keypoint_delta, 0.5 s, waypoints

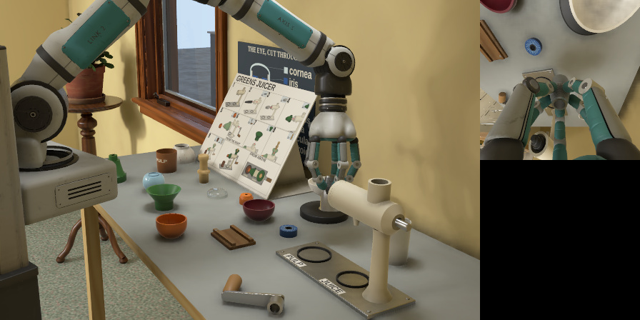R 194 403 1202, -2 97 -25, 79 -14 -59, 27, tips 0 -22 147, 20 -7 147, 13 17 147, -13 18 146, -21 -7 147. Base. Camera 532, 0 28 96, 100 0 0

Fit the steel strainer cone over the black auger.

R486491513512488457491489479t500511494i484505492m491486492r509488493l517505491
